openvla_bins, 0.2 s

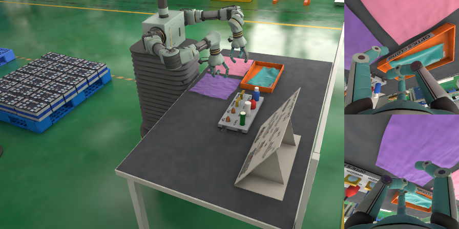R 271 -222 1811, 18 83 53, 50 -54 68, 54, tips 0 23 111, 35 21 147, -36 21 146. L 438 -350 1934, 25 84 49, 51 -54 67, 56, tips 0 -26 111, 36 -20 147, -35 -20 146. Base. Camera 990, -9 -81 -58

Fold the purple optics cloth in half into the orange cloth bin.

111 142 125 131 125 134 98 128 128 129 128 128 128 128 128 128 105 140 130 132 124 134 100 128 128 128 128 128 128 128 128 128 128 128 128
